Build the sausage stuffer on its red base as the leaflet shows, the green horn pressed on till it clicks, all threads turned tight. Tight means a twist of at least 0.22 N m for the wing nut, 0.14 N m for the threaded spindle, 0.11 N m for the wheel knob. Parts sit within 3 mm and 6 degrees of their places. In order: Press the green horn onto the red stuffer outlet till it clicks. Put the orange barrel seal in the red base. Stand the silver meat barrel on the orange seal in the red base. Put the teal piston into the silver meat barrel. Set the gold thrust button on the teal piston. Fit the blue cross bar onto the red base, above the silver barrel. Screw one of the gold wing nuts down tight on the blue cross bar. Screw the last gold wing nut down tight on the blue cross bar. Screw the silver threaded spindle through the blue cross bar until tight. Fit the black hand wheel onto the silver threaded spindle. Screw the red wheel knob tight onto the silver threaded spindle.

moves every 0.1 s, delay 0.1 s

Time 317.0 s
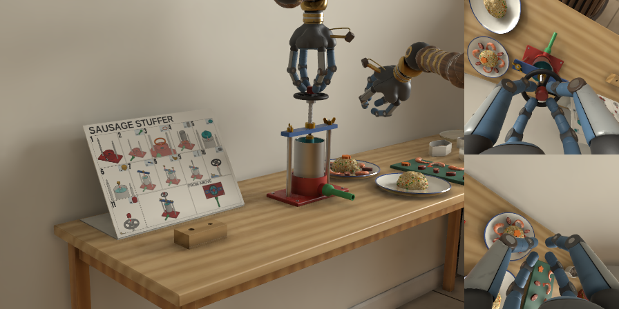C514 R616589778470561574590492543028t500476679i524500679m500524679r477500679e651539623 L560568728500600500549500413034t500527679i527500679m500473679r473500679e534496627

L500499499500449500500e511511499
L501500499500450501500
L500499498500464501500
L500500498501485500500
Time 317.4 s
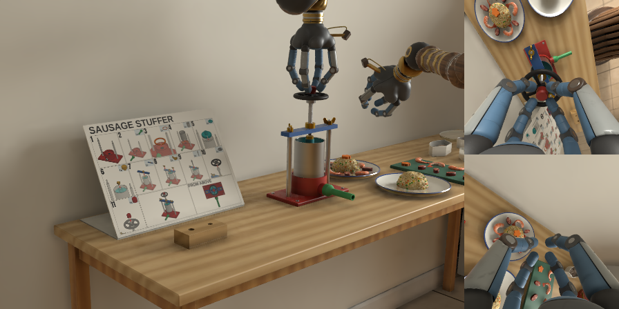C514 R616589778470561574590492543028t500476679i524500679m500524679r477500679e651540623 L560568729500600500595500469034t500527679i527500679m500473679r473500679e539501626

hold
L500499498
Lt500499500i498500500m500501500r501500500
Lt500495500i494500500m500505500r505500500
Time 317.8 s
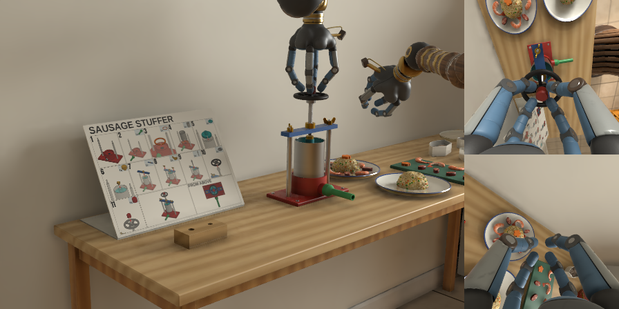C514 R616589778470561574590492543028t500476679i524500679m500524679r477500679e651540623 L559568729500600501597500476034t500526679i527500679m500473679r474500679e539502626

hold
Lt500495500i494500499m500506500r506500500
Lt500495500i494500499m500506500r506500500
Lt500496497i492500496m500507496r508500496
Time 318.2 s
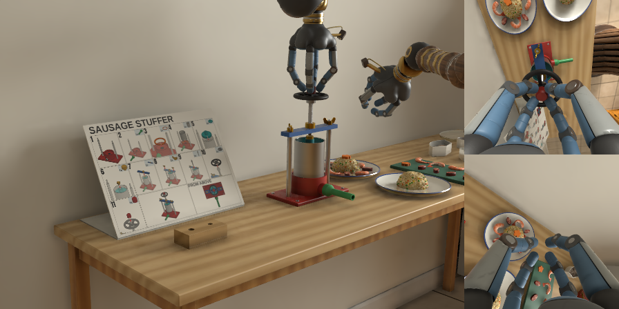C514 R616589778470561574590492543028t500476679i524500679m500524679r477500679e651540623 L560568729500600501597500475024t500522679i521500679m500478680r478500680e539502626

Lt500490494i484500491m500516491r517500490
Lt500484490i476500485m500523485r525500484
L501499498500501500500m500523486
L501498498500516500500t500484491r524500485e495492503
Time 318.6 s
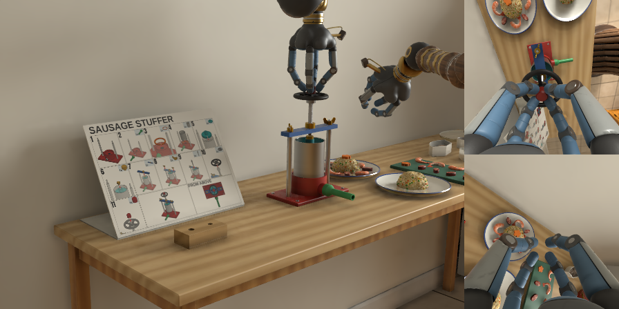C514 R616589778470561574590492543028t500476679i524500679m500524679r477500679e651540623 L560568729500600500597500475020t500520678i519499678m500480678r479500679e539502626

L500498498500536501500i477501486
L500498499500548500500t500483490i474501484m500525484r527500483
L500498498500551500500t500481488i471501481m500528481r530500480e488486504
L500498498500551500500t500478486i468501478m500531478r533500477
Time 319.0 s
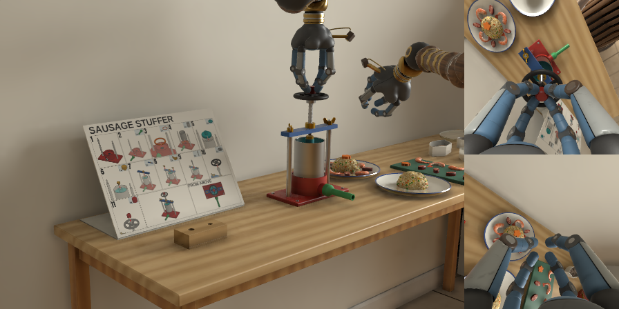C514 R616589778470561574590492543028t500476679i524500679m500524679r477500679e651539623 L560568728500600500562500421020t500520678i519500678m500480678r480500678e535497627

L500498499500551500500m500532478
L500498499500550500500e490485504
L500498499500549500500m500531479r533500477
L500498499500549500500
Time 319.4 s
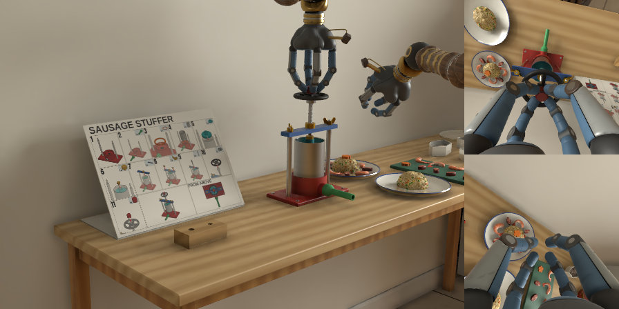C514 R616589778470561574590492543028t500476679i524500679m500524679r477500679e651540623 L560569728500600500490500400020t500520678i519500678m500480678r480500678e530491628

L500498499500549500500e493486504
L500498499501548500500
L500498499501548500500
L500498499500549500500e494486505
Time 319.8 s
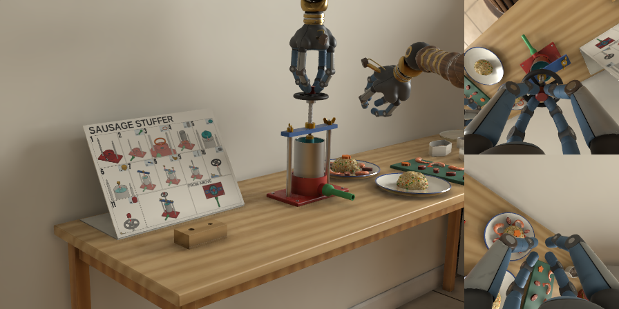C514 R616589778470561574590492543028t500476679i524500679m500524679r477500679e651539623 L560569728500600501425500433020t500520678i519500678m500480678r480500678e527487629

L500498499500549500500
L500498499500548500500
L500498499501548500500e496488504
L500498499501549500500
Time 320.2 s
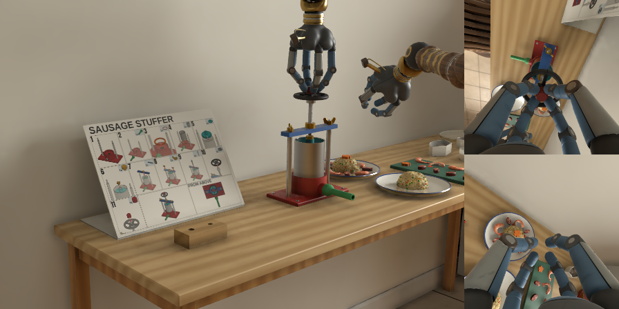C514 R616589778470561574590492543028t500476679i524500679m500524679r477500679e651539623 L560569728500600500400500501020t500520678i519500678m501480678r480500678e525481631

L500498499500549500500
L500498499500548500500e498489505
L501498499501548500500
L501498499501549500500
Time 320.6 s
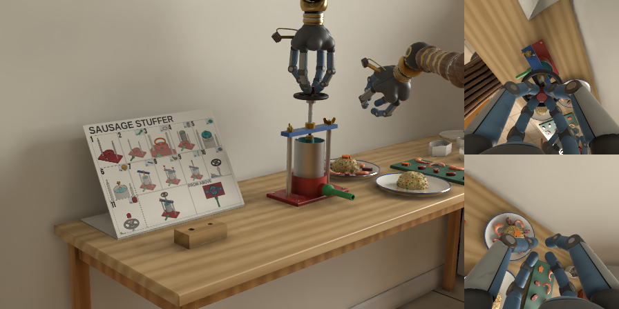C514 R616589778470561574590492543028t500476679i524500679m500524679r477500679e651539623 L559569728500600500427500569020t500520678i519500678m501480678r480500678e523476632

L501498499500549500500e499490505
L501498499500548500500e497477510
L501498499501548500500e495461515
L501498499501546500500e497462514
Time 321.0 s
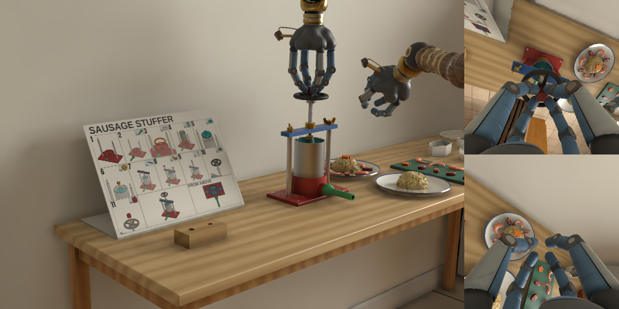C514 R616589778470561574590492543028t500476679i524500679m500524679r477500679e651539623 L559569728500600500493500600020t500520678i519500678m501480678r480500678e522466636

L501498499500532500500
L501498499500513499500e501493503
hold
L501498499500500500500
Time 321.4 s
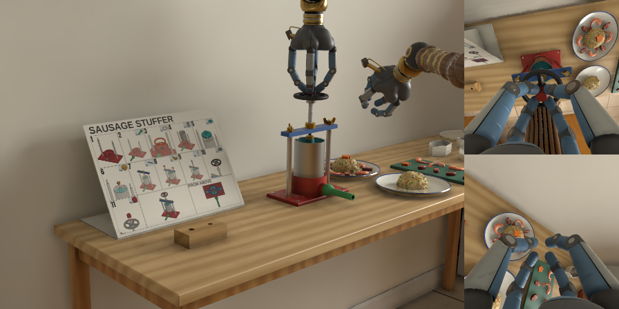C514 R616589778470561574590492543028t500476679i524500679m500524679r477500679e651539623 L559569728500600500522499598020t500520677i519500678m500480678r480500678e521460638

hold
Lt500480488i471501481m499528482r531501480
Lt500491495i486500493m499514493r515501492
Lt500501500i500500501m500501500r500500501
Lt500501500i501500500m500499500r499500500
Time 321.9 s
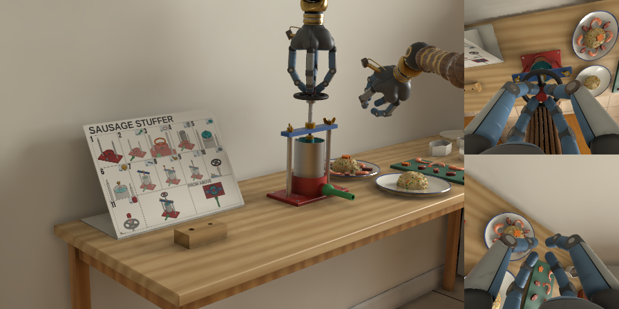C514 R616589778470561574590492543028t500476679i524500679m500524679r477500679e651539623 L559569728500600500522500597021t500520678i520499678m500480678r479500679e522460639

Lt500502499i501500499m500499499r499500499
Lt500502500i501500499m500499499r498500499
Lt500503500i502500499m500498499r497500499
Lt500502500i502501499
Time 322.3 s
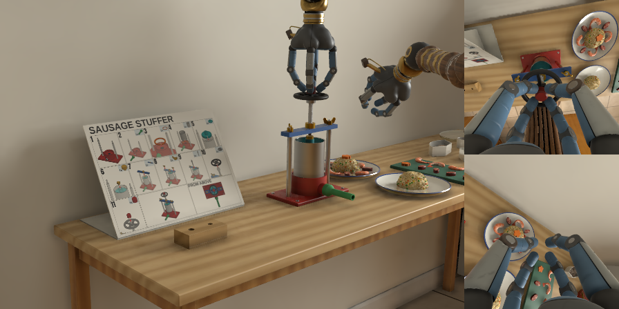C514 R616589778470561574590492543028t500476679i524500679m500524679r477500679e651539623 L560569729500600500522500598026t500523678i522499678m501477678r477500678e522460639

L500499498500499500500
L500499498500486500500
L500499498500467500500i502500500e501525491
L500499498501456500500t500501501i502500501m500499501r499500501e502540485
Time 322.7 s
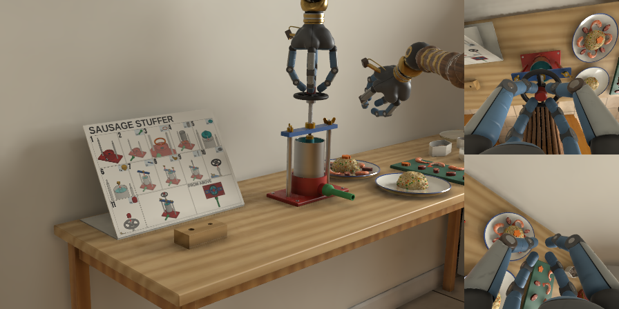C514 R616589778470561574590492543028t500476679i524500679m500524679r477500679e651539623 L560568729500600500507500600029t500524677i524500678m501475678r475500678e522464637

L500500497500453500500m499499501
L500499498500453500500t500502501
L500499499500452500500i501500501m499499500
L501499498500451500500m500499500
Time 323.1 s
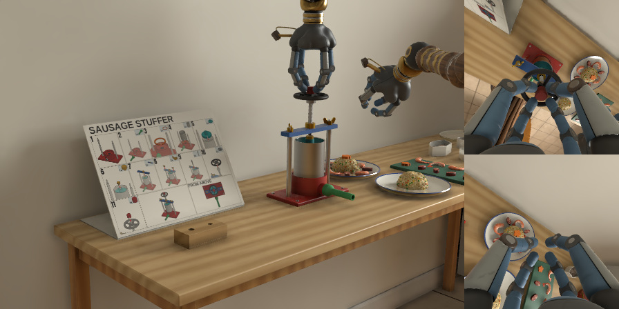C514 R616589778470561574590492543028t500476679i524500679m500524679r477500679e651539623 L560568728500600500440500580032t500526678i526500678m500474679r474500679e523474633

L500500498500451500500
L500500498500451500500e504509498
L500499498500451500500
L500499499500452500500
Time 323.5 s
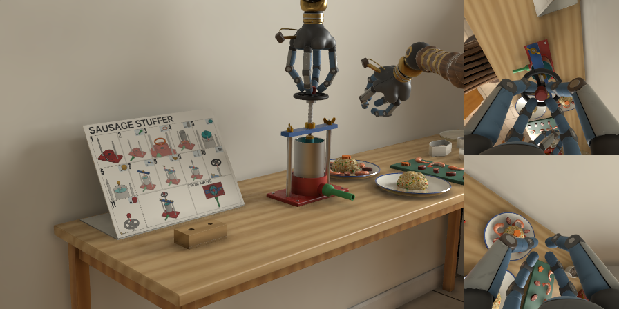C514 R616589778470561574590492543028t500476679i524500679m500524679r477500679e651539623 L560568728500600500401500517033t500526679i527500679m500473679r474500679e524478632

L501499498500452500500e505510499
L501499498500451500500
L500499499500451500500
L500500498500452500500e506510498
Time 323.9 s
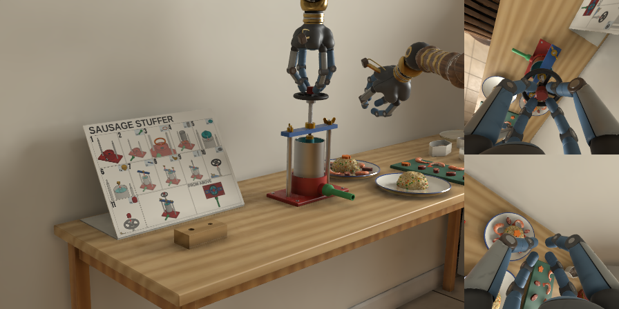C514 R616589778470561574590492543028t500476679i524500679m500524679r477500679e651539623 L560568729500600501416501445033t500526679i527500679m500473679r474500679e526484630

L500499498500452500500
L501499498500451500500
L501500498500451500500e507510498
L500499498500451500500
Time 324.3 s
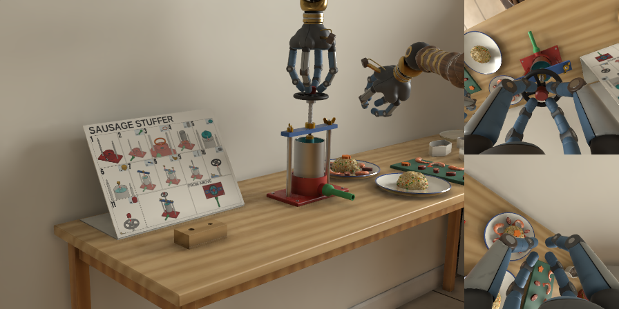C514 R616589778470561574590492543028t500476679i524500679m500524679r477500679e651539623 L560568729500600500475500403033t500526679i527500679m500473679r474500679e529488629

L500499499500451500500
L501499499500452500500e508511498
L500499498500452500500
L500499498500451500500
